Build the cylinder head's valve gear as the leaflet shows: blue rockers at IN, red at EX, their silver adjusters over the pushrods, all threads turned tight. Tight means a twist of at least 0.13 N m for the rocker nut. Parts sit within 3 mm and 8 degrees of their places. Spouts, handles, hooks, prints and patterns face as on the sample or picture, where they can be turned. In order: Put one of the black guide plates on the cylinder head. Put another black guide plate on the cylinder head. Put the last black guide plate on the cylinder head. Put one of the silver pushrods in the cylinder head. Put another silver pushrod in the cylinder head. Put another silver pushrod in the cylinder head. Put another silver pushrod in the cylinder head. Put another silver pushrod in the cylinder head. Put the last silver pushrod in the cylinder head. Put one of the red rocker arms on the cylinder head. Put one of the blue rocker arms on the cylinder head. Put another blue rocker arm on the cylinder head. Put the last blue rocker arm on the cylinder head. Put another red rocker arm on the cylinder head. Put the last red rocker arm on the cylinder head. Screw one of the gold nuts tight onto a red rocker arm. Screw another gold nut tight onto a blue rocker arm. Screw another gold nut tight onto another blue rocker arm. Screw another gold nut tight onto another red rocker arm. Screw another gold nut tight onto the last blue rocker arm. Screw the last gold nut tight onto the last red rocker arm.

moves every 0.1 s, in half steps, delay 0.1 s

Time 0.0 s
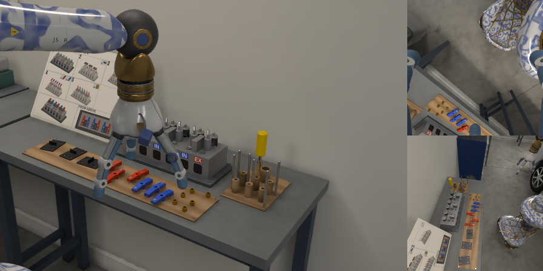C525 R476610436500600499403500524142t500418647i571541647m429541647e403544399

hold
R492502505500504500500t500506500i495497500m505497500
R481506513500508500500t500512500i490494500m510494500
R460512527500518500500t500511500i490494500m510494500
R437520544500530500500t500509499i491495499m509495499
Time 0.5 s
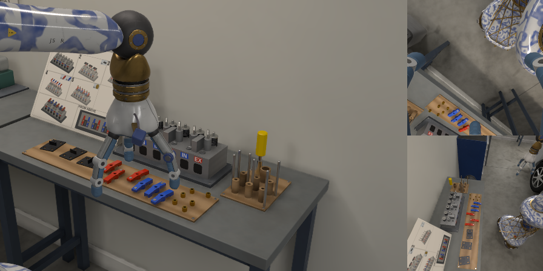C525 R471611439500600499405500532126t500429647i562535647m438535647e401544398

R420526556500538500500t500506500i491495500m509495500
R409530564502542502500t500505500i490495500m510495500
R405532565502544502500t500506500i490494500m510494500
R403532567502546502500t500507500i490494500m510494500
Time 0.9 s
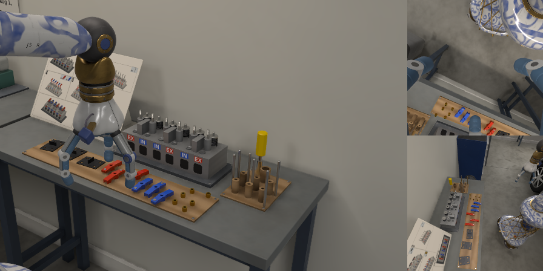C525 R452618453500600499420501560104t500436647i551529647m449529647e397545394

R403532567502546502500t500508500i490494500m510494500
R403532567502546502500t500508500i490494500m510494500
R403532569502546502500t500508500i490494500m510494500
R403534567502546502500t500508500i490494500m510494500
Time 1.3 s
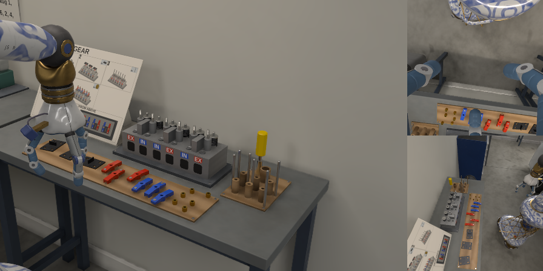C525 R431625468501600499446501584080t500446647i539522647m461522647e396545396

R401534569502546502500t500509500i489494500m511494500
R403530567502546502500t500510500i489494500m511494500
R403532567502546502500t500512500i489494500m511494500
R403532569502546504500t500512500i489494500m511494500
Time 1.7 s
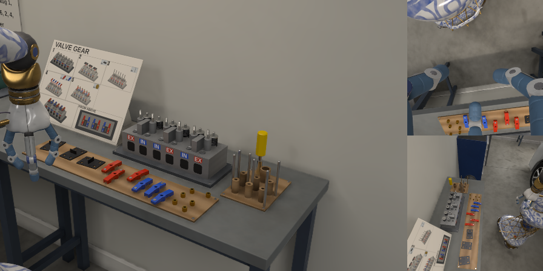C525 R409632483502600499478501598053t500458647i527515647m473515647e400544407

R403532569502544504500t500512500i489493500m511493500
R407530564504542502500t500513500i495497500m505497500
R418526556504538502500t500513500i495497500m505497500
R432522547502532502500t500513500
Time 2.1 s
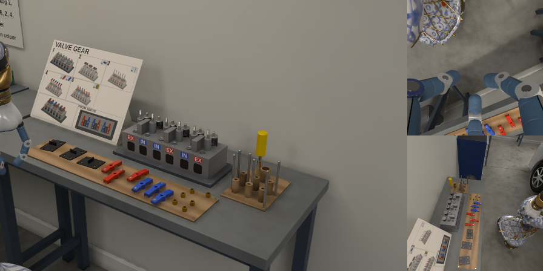C525 R390639497501600499510501599028t500474647i518510647m482510647e407545424

R451516537502524502500t500504498i491495497m509495497
R468510524502516502500t500514493i479488488m521488488
R483506513502508502500t500502500i497498499m503498499
Rt500509497i492496495m508496495
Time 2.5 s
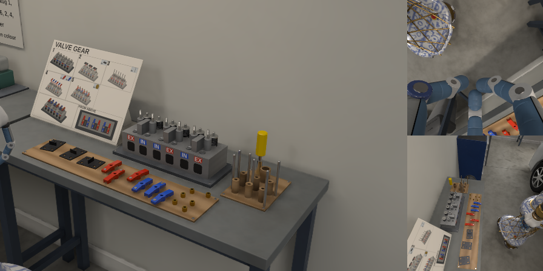C525 R382642502500600500523500597002t500487643i506502642m494502642e408547433

Rt500494503i508506504m492506504
R500498500t500497502
hold
hold
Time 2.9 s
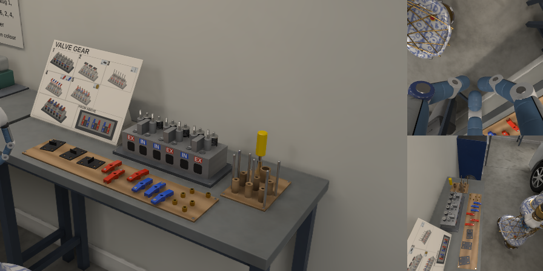C525 R382642503500600500523500597015t500483646i513507646m487507646e408547433

R500498500i502501501m498501501
R500488500e504490502
R500472500e504472502
R502460500e502460500
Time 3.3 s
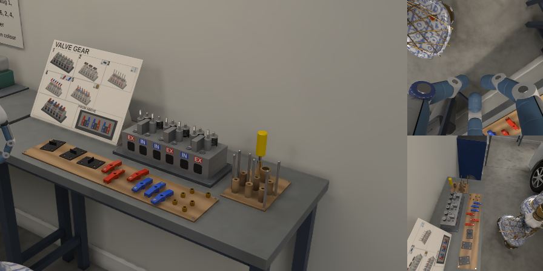C525 R382638503500600500523500597018t500483646i515508647m485508647e409544433

R500452500e500458498
R500450500e498458496
R500456498e500460500
R500472498e502462506
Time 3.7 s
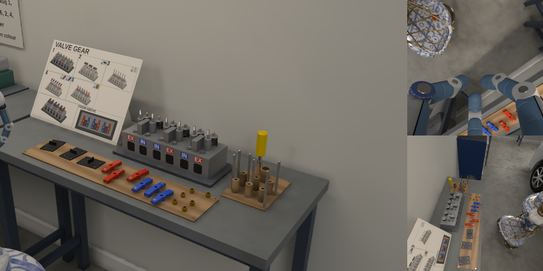C525 R382628503500600500523500597018t500483646i515508647m485508647e409534432

R500488500e502476506
hold
hold
hold
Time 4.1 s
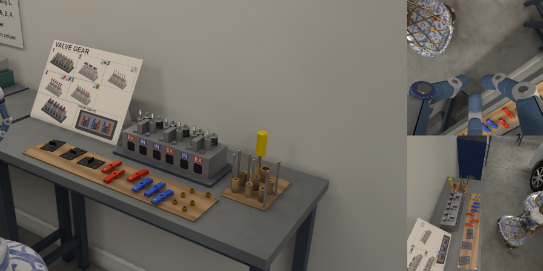C525 R382626503500600500523500597018t500483646i515508647m485508647e409531433

hold
hold
B503501498
B509503495
B515506491
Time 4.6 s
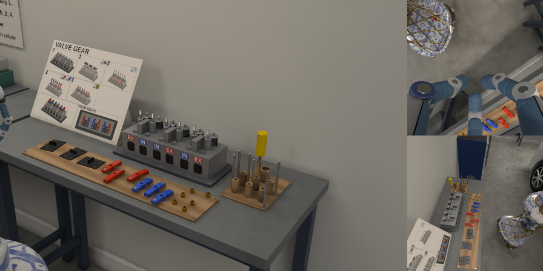C525 R382626504500600500524500597018t500483646i515508647m485508647e409531434

B521508488
B526509485
B531511482
B535513479
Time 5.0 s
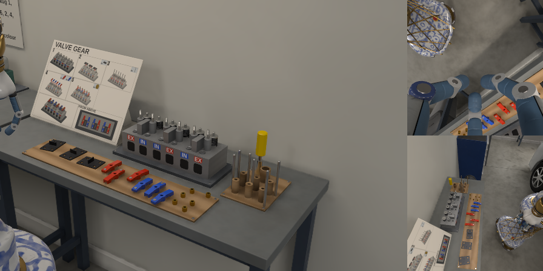C525 R386626517500600500528500596018t500483646i515508647m485508647e410531446

B538514478
B541515476
R502500500 B544516474
B545516474
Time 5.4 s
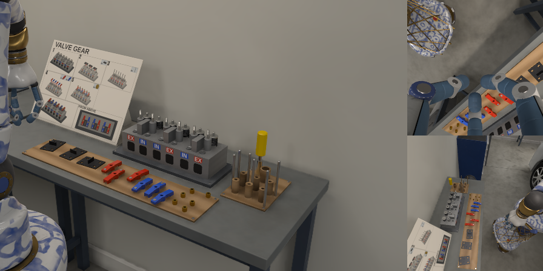C525 R393626537500600500535500594018t500483646i515508647m485508647e412531465

B546516473
B545516473
B545516474
B542515475
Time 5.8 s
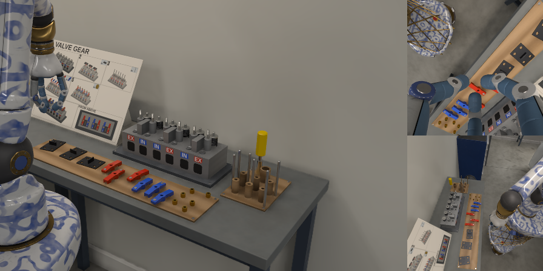C525 R403626559500600500543500590018t500483646i515508647m485508647e416531485

B540514477
B536513479
B532512481
B527510483
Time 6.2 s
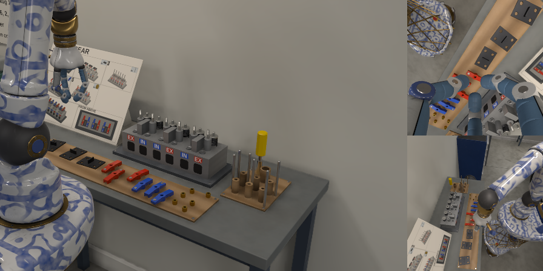C525 R413627576500600500549500587018t500483646i515508647m485508647e420531501

B522508487
B517506491
B511504494
hold
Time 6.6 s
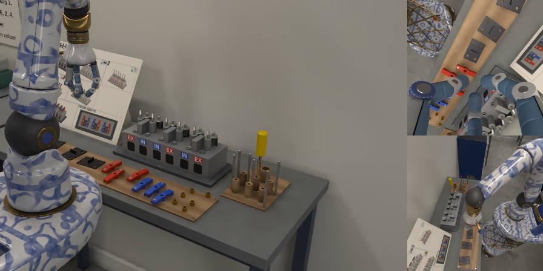C525 R418627584500600500552500586018t500483646i515508647m485508647e423531509

hold
hold
hold
hold
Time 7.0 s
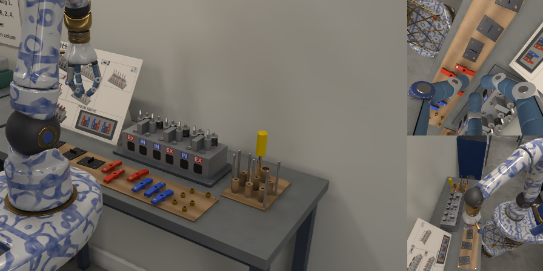C525 R418626584500600500552500586018t500483646i515508647m485508647e423531509

hold
R500512500500504500500
R502528500500508500500
R502554498500516500500
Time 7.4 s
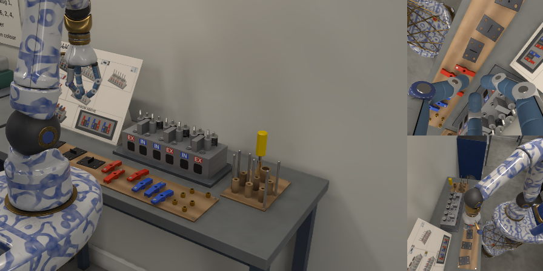C525 R418629584500600500554500584018t500483646i515508647m485508647e423532510

R502578496500522502500
R504594498500528502500
R506604496498530500500
R504604496498530500500
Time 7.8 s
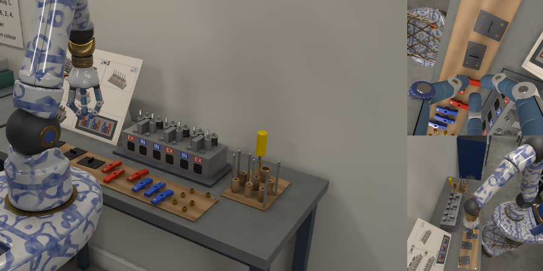C525 R419650583499600499570501572018t500483646i515508647m485508647e428536520

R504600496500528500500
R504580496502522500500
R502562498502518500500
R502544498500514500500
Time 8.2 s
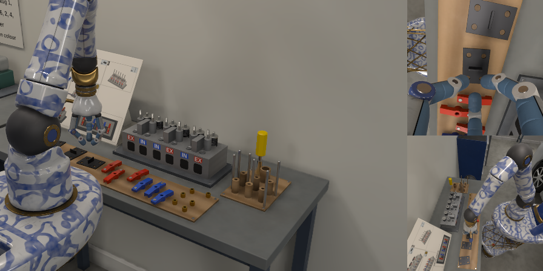C525 R419668582499600499582502558018t500483646i515508647m485508647e430543532

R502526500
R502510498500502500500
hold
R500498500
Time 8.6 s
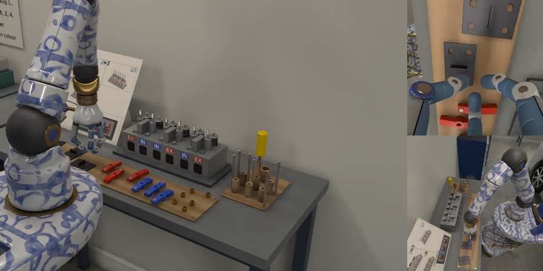C525 R420672582499600498583502555018t500483646i515508647m485508647e431544534

hold
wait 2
R492498495500502500500
R485498489502504500500
R477502482502506500500
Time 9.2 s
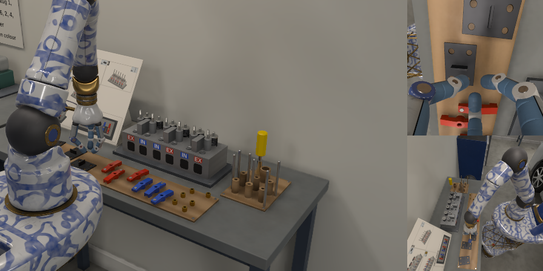C525 R418672581499600499584502554018t500483646i515508647m485508647e429544534

R473508478500508500500
R479510484500506500500
R489508491500504500500
R496506496
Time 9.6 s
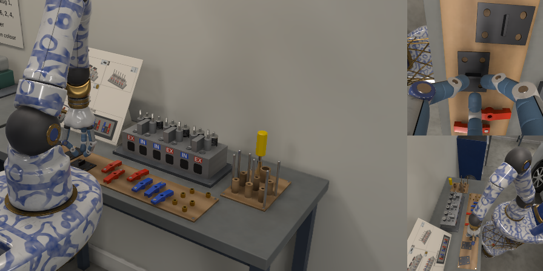C525 R414673578499600499586501550018t500483646i515508647m485508647e426543534

R498502498
hold
hold
R500506500500502500500
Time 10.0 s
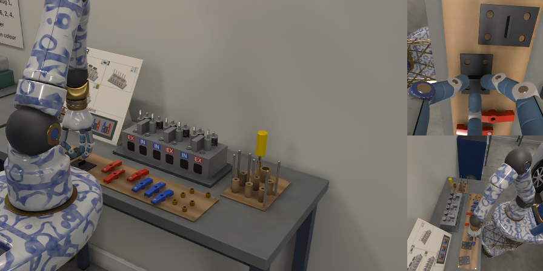C525 R413674577499600499587501550018t500483646i515508647m485508647e426543534

R500514498
R500518498
R500520500
R500518500
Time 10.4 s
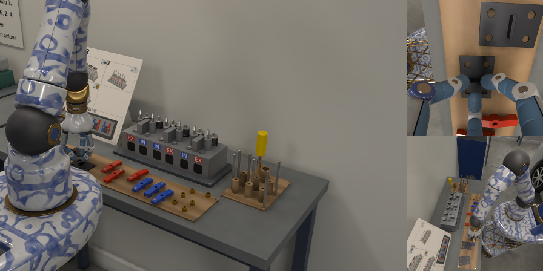C525 R413677577499600499587501549018t500483646i515508647m485508647e426545537

R500514500
hold
hold
hold
R500500500t500505500i496498500m504498500
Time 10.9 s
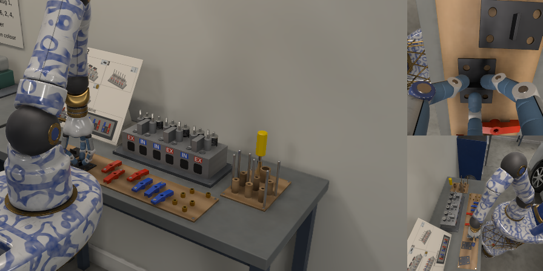C525 R413679577499600499587501549018t500483646i515508647m485508647e426546538

hold
Rt500505500i495498500m505498500
Rt500505500i495497500m505497500
Rt500505500i495497500m505497500
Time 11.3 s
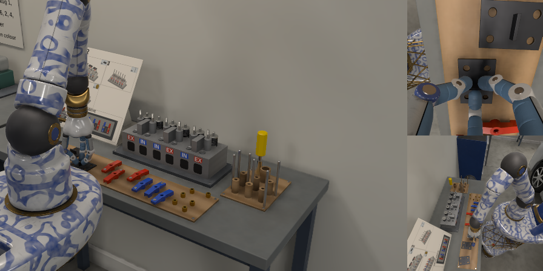C525 R413679577499600499587501549008t500488647i510506647m490506647e426546538

Rt500505500i499499500m501500500
Rt500506499m500500499
Rt500502499i497499498m504498498
Rt500509495i487493493m514491492
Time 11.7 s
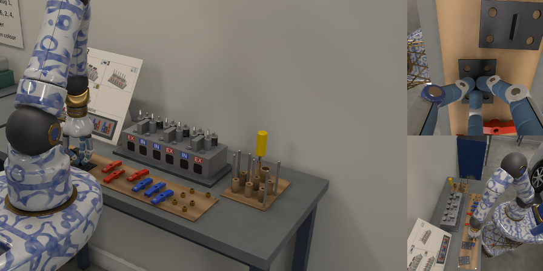C525 R413679577499600499587501549005t500492647i509505647m490507647e426546538

Rt500515490i478488485m523485484
Rt500518489i477488484m525484482
Rt500514492i483492489m520487486
R502492500i482491488
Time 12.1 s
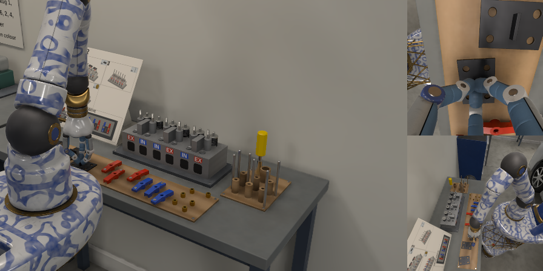C525 R413679577499600499587501549000t500493646i506502645m492506647e426546538

R504482502
R517464511e518486477
R538444525e528482466
R562430536t500516490i480490485m522486484e531482460
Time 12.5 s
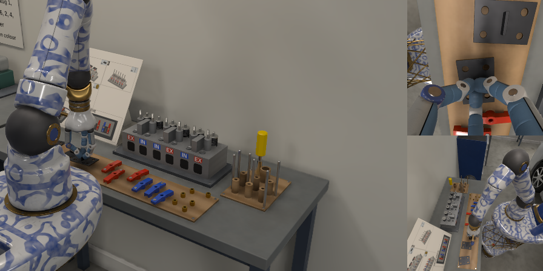C525 R418671580499600500587501549000t500493646i506502645m492506647e429543533

R573422543500502500500t500518489i478489483m524484482e529486464
R581418548t500520487i476488481m526483479e526490470
R587416550e525496480
R587422550500500498500e527502492
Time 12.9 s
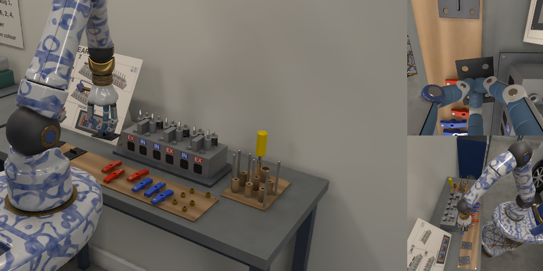C525 R435654590499600500588501548000t500493646i506501645m493506647e435541526

R589426552
R587440550i476488481
R577462546t500517489i477489483m522486483
R558486534t500513492i482492488m517489488
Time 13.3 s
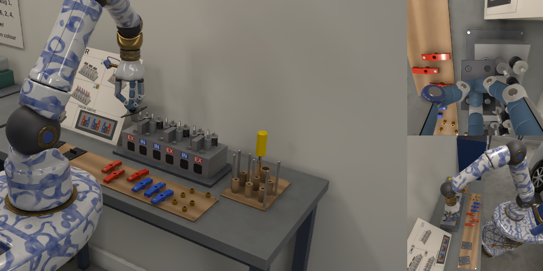C525 R454641601499600499588501548000t500493646i506501645m495504645e442544528

R531508518t500509495i487494492m512492492
R512514507t500505497i492497496m506495496
Rt500504498i493498497m505496497
R500502500500502500500t500505497i492498496m506495496
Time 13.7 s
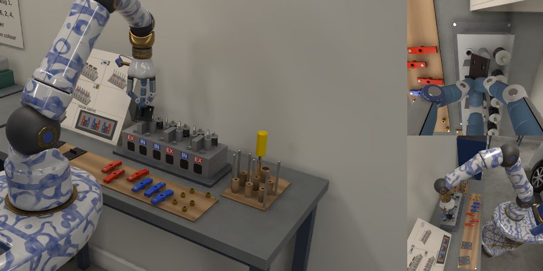C525 R458642604499600500588501548000t500492646i507502646m495504646e444547531

Rt500507497i491497495m507495495
Rt500508496i490496494m508494494
Ri489495494m510493494
Rt500509495i488495493m511493493
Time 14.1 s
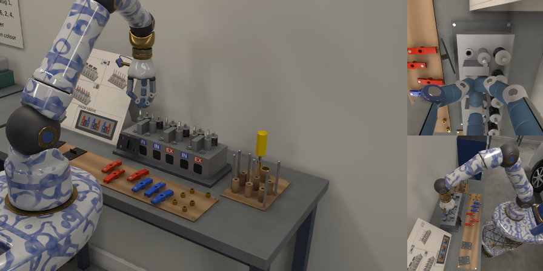C525 R458642604499600499588501547000t500492646i506502646m495504646e444547531

Rt500510494i487494492m512492492
Rt500511494i486494491m512492491
Rt500506497i491497495m507495495
Rt500502499i497500499m501498499
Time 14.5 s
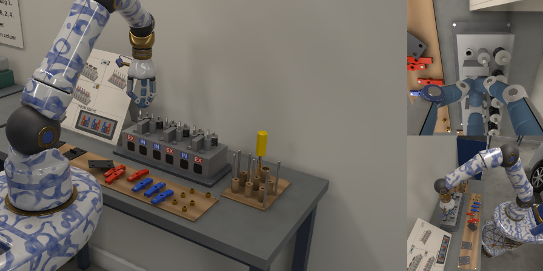C525 R458642604499600499588501548000t500493646i506502646m495504645e444547531

Rt500501499
hold
Ri496500498
R500500498
R495500492500494504500t500499499i499502499m499499499
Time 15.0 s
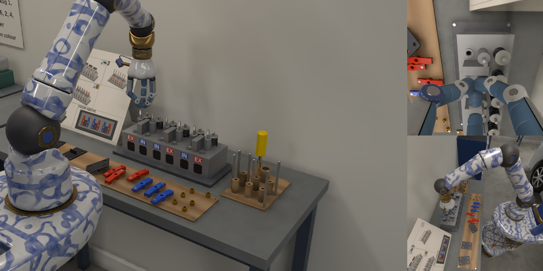C525 R458643604499600499588501548000t500491646i507503646m494504646e444547531

R487504481499486512500t500493500i506505500m493503500
R477524462498476524500t500488501i511508501m488506501
R466546445500466534500t500489501i511507501
R459564435503458542500
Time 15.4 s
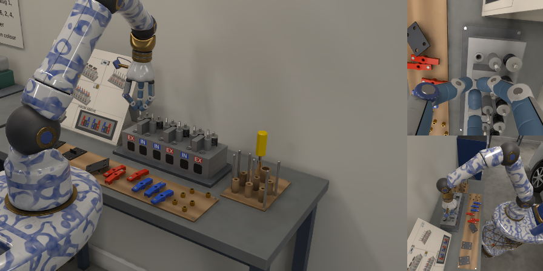C525 R454646597487599498580512559016t500483646i513508646m486507646e449547527

R453576428505454546500t500498500i503501500m497502500
R455582429509456547500i501500500e588552480
R457580433511460545500e592566480
R464568445511468539500
